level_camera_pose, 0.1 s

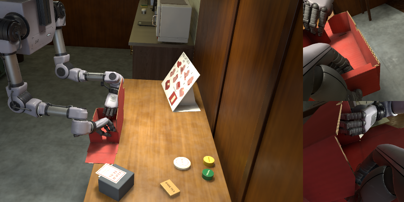R -178 929 1288, 62 77 16, 16 -32 93, 0, tips 15 38 123, 21 50 124, 5 52 124, -11 54 121, -28 49 109. L -236 945 1507, -29 96 4, -4 -6 100, 7, tips 16 -38 122, 21 -58 123, 5 -61 123, -13 -69 121, -31 -62 109. Base. Camera 1763, 2 49 87, 100 -5 0
R455732572562577516516468593000t500500500i500500500m500500500r500500500l500500500 L441736627471596504496494600007t500500500i500500500m500500500r500500500l500500500 B500500500

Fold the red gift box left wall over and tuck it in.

R455733572562577516516468593000t505522491i498480489m500494497r499498499 L441736626471596504496495600000t500482493i499510497m500504499r500502500l501503500
